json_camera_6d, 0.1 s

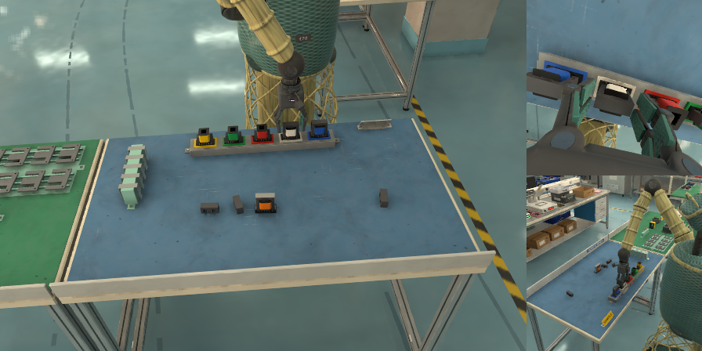R 95 -175 1516, 3 72 70, -100 6 -2, 70. Base. Camera 1027, -4 -71 -70
{"arm": {"position": [0.095, -0.175, 1.516], "rotation": [0.056, 0.694, -0.718, -0.998, 0.064, -0.016], "gripper": 0.070}, "base": [0.000, 0.000, 0.000]}

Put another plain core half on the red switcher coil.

{"arm": {"position": [0.094, -0.182, 1.511], "rotation": [0.056, 0.693, -0.718, -0.998, 0.063, -0.017], "gripper": 0.070}, "base": [0.000, 0.000, 0.000]}
